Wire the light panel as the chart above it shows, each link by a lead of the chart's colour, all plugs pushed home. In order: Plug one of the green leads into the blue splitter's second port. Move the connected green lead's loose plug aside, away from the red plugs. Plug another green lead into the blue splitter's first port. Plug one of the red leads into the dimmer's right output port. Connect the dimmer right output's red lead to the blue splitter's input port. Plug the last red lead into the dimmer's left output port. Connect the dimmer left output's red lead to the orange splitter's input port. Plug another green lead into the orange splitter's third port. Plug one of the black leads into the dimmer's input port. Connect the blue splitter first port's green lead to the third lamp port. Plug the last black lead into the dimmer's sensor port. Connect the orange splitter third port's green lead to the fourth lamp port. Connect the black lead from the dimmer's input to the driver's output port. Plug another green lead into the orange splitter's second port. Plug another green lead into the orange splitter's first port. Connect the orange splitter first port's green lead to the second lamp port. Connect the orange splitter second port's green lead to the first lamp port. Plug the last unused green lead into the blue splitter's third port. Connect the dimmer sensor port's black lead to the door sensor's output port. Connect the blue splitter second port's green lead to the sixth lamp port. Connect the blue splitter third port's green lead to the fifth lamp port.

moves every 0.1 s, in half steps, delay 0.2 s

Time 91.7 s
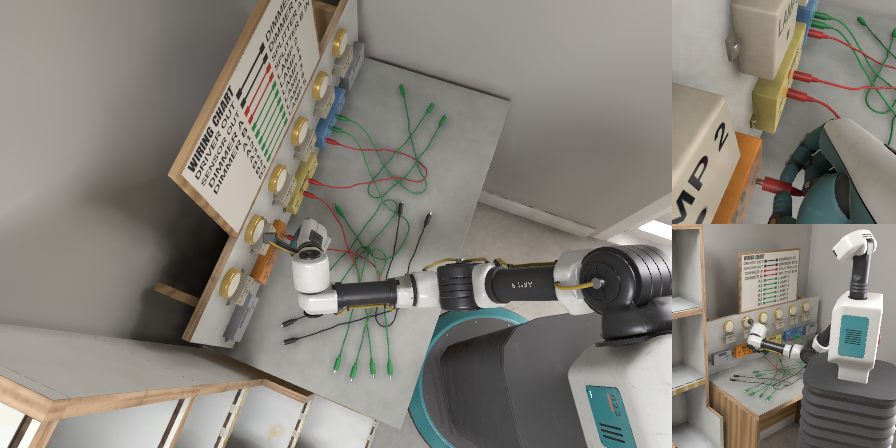C573 R461784327452588506543517589001t517535606i518556608m507545563r490543556l478542551e552746289

Rt502511495i502489494
R497494499t502514493i502486492
R493494499t504521487i503480486m500500501
R488492497t504521486i499479483
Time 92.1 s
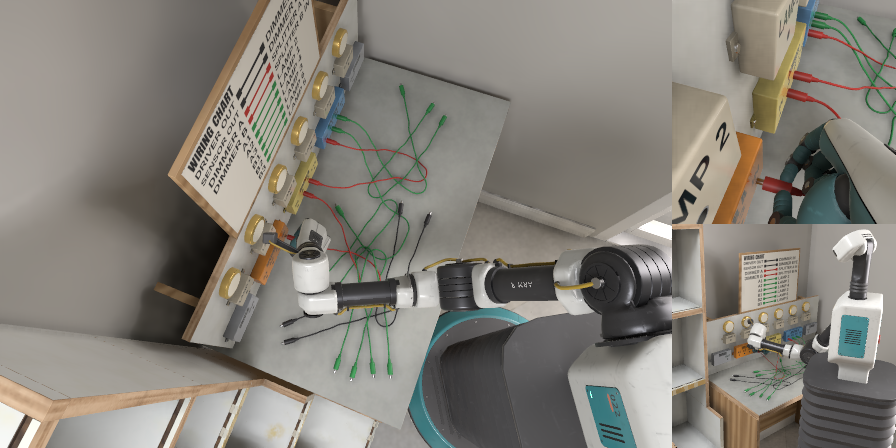C573 R461784327452588507543517589001t517535606i523557609m507545563r490543556l478542551e553746289

R487494499t506522486i503478483
R486494502m500500499
R485496505i505478484
R483494505
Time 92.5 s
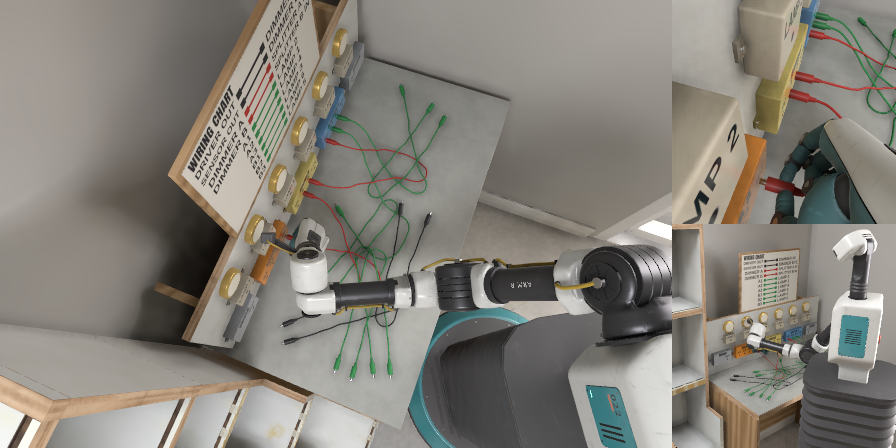C573 R460784327452588507543517589000t515536606i518557609m507545563r490543556l478542551e551745289

hold
hold
R489494500
hold
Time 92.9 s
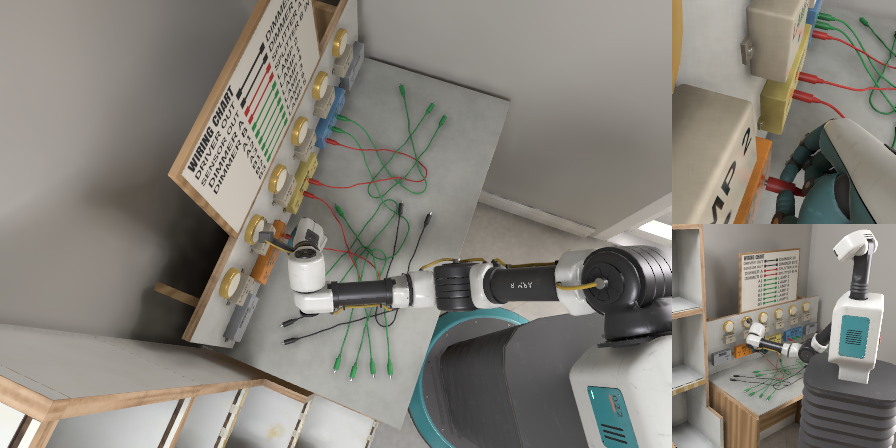C573 R459784327452588506543517589000t515536606i518556609m507545562r490543556l478542551e550744289

hold
R496494500t505515492i504484490
R499494498t502505498i501495498
Rt500499500i500501500
Rt500496500i500503500
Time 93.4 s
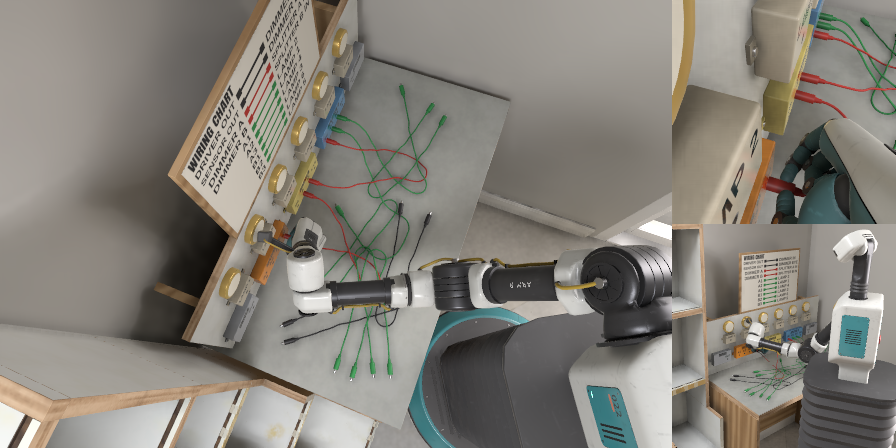C573 R459784327452588506543517589000t515536606i518556609m507545562r490543556l478542551e550745289

Rt500494500i499506499m500500501
R501496497t501493501i499506499m500499505r500499502l500500503
Rt502498501i499505499m500498507r500498506l500499504
Rt502499500m500498508r500498504l501498506
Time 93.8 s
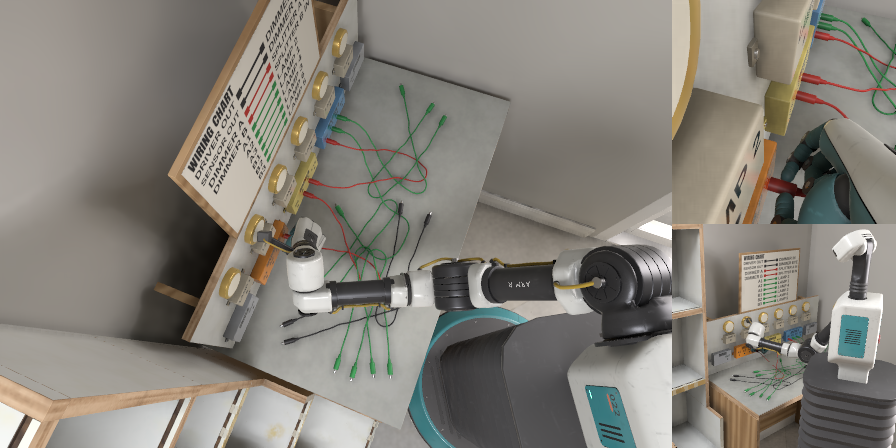C573 R458784327452587506543517589007t515531606i518561609m507545563r490543556l478542551e550744289

R505490498t502500500m500500506r500498506l500499503
R508482499m500501505r500499505
R513472499l500500502
R520466496
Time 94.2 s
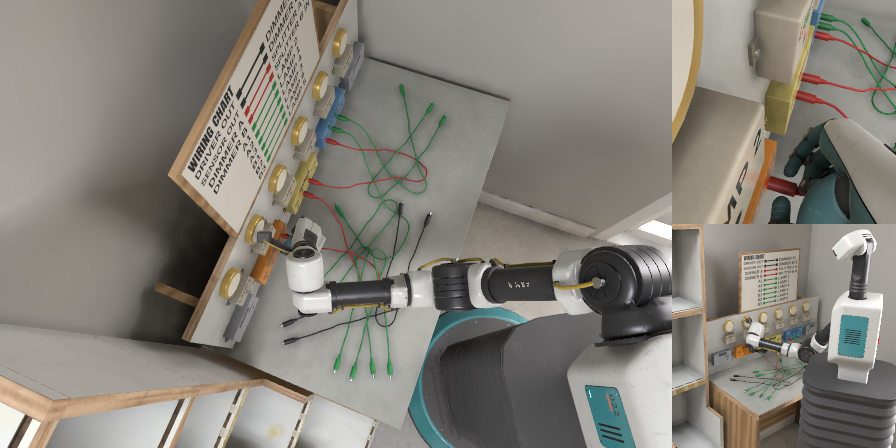C573 R458783327452587506543517589010t517529606i517565608m507543572r490541562l478540556e550745289

R536466486503492501500r500500501
R550472475504478500500
R564486463507460497500l501499501
R571496453509446491500
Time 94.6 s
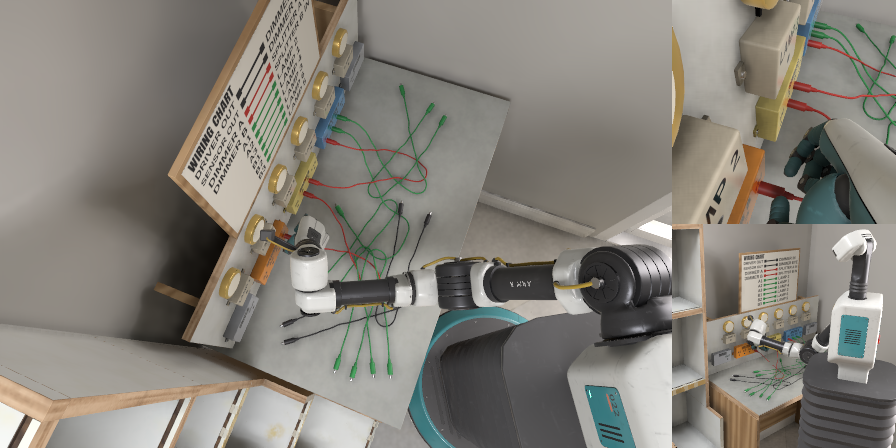C573 R463778326452587506540516590010t517529606i517565608m507544574r490540565l478540558e556748290

R567512448512438488500
R557522451512434488500
R546534451513432490500
R541540453514434492500
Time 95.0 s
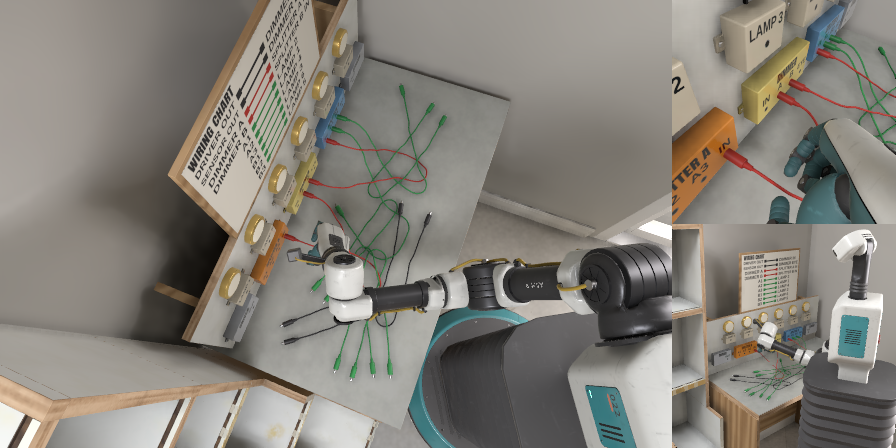C573 R475778317456590495508509599010t517529606i517565608m507544574r490540566l479539559e574756290

R529548457513440494500
R519550463511450495500
R506546475505466498500
R499538487502478499500
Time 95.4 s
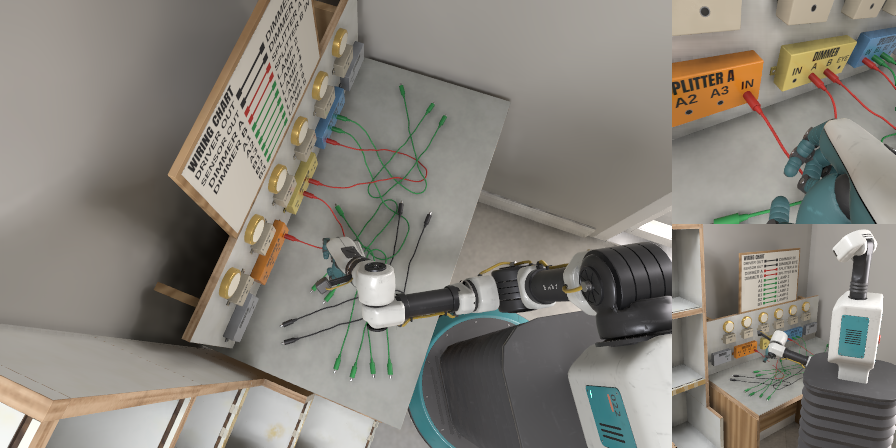C573 R482787309465593487468501595010t517529606i517565608m507544574r490540566l479539559e587758289

R498522495
hold
hold
hold
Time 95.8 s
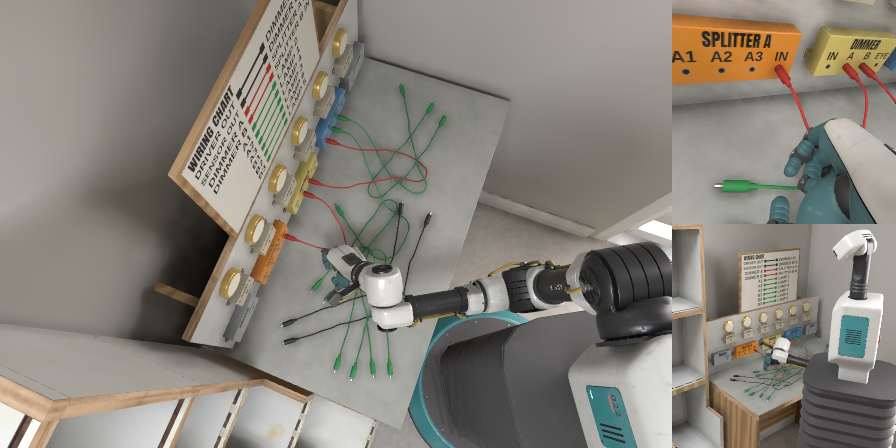C573 R482793306468593484455500589010t517529606i517565608m507544574r490540566l479539559e589759290

hold
hold
hold
R497498499
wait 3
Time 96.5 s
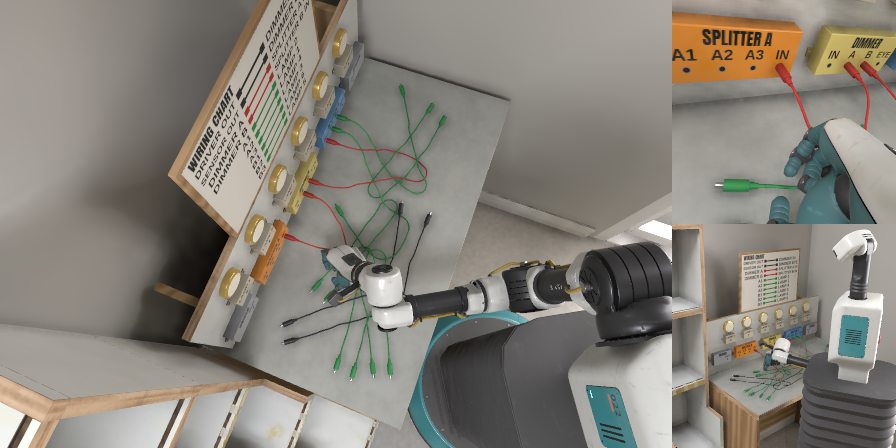C573 R482793306468593484456500590010t517529606i517565608m507544574r490540566l479539559e589759290

R485504491
R469512485500502500500
R455518478500504500500
R456518480500506500500
R469520485
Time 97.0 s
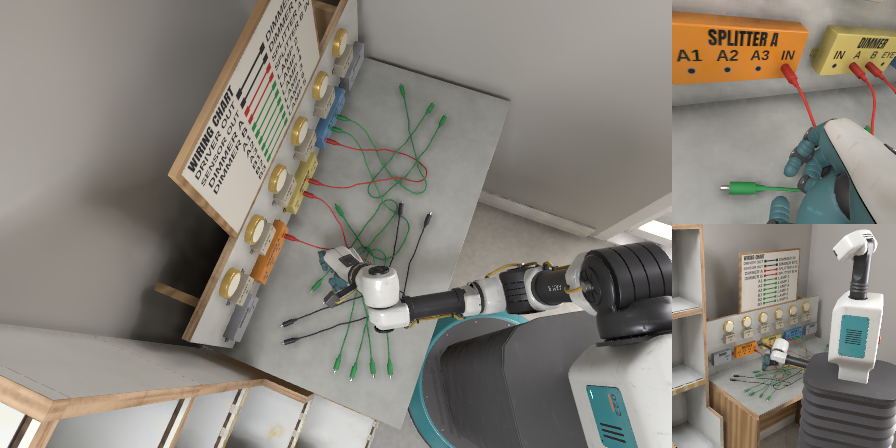C573 R479795305468593484456500590010t517529606i517565608m507544574r490540566l479539559e584758287

R487520495
R498516505
R497506512
R496504511
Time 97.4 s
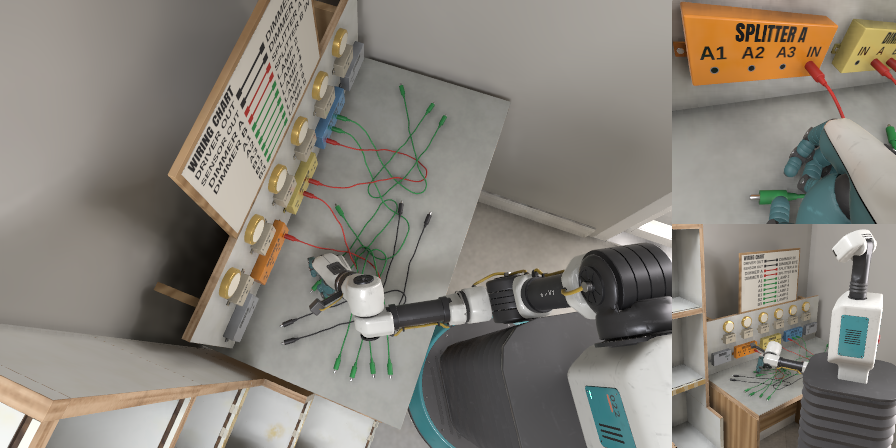C573 R473799303468593485458500591010t517529606i517565608m507544574r490540566l479539559e580758285

R498506505
R500506500
R501504497
R501502497
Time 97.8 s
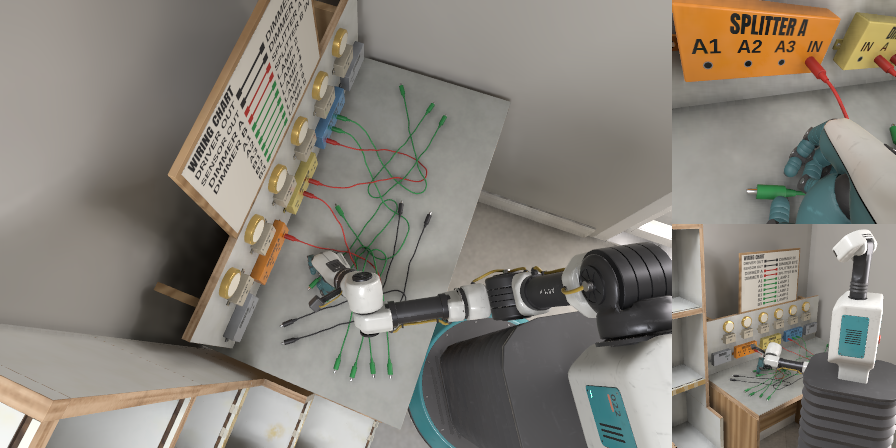C573 R473801305467593485458500591010t517529606i517565608m507544574r490540566l479539559e580758286

hold
hold
R502490499i500499500
R499482498500502500500
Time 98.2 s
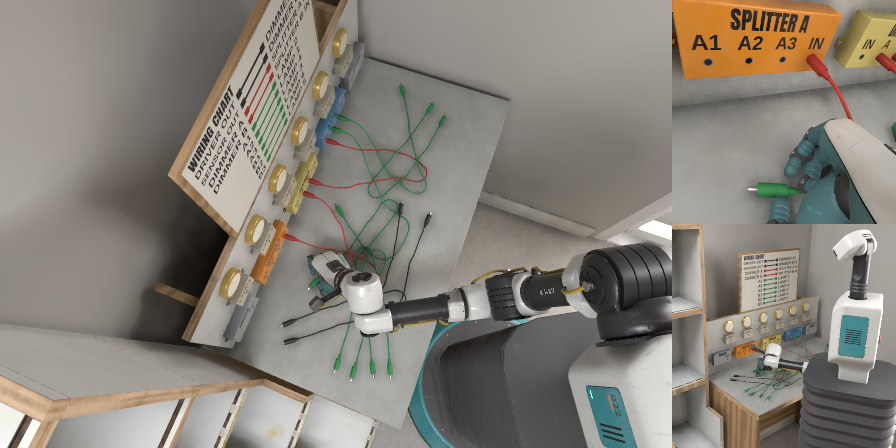C573 R473801305467593485458500591010t517529606i517565608m507544574r490540566l479539559e580758286

R497480499500508500500
R492486497500512500500
R495494498502512499500
R497500497
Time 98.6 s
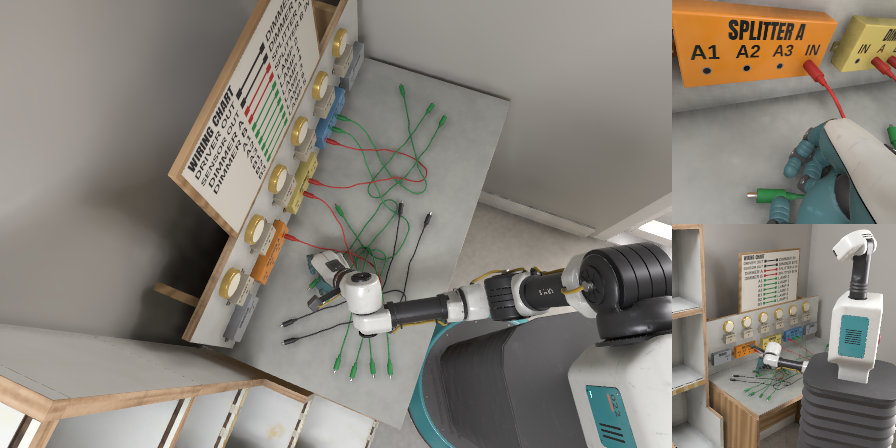C573 R472799305467593486462500592010t517529606i518565608m507544574r490540566l479539559e578757285

R501506497
R502508499
R502510499
R502508499
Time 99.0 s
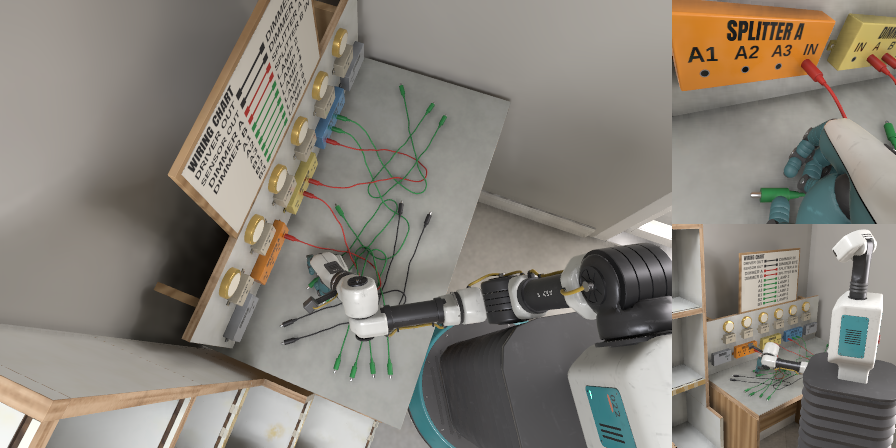C573 R472800305467593487465500594010t517529606i518565608m507544574r490540566l479539559e577757284

hold
hold
hold
Rt500505500i501495500
